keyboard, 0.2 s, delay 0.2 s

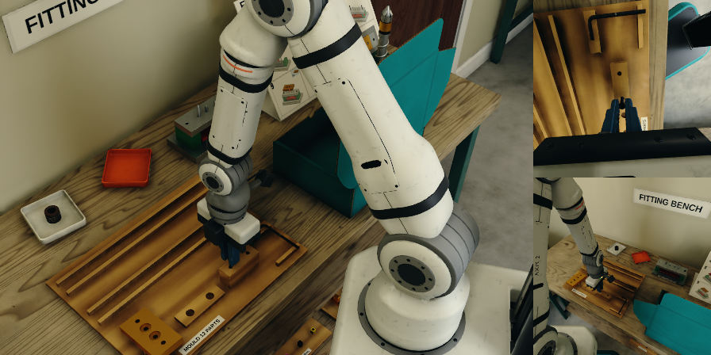R -66 979 792, 0 100 1, 73 1 -68, 9. Base. Camera 1913, 0 70 71, 100 0 0

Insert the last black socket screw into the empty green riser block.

> r29 x9
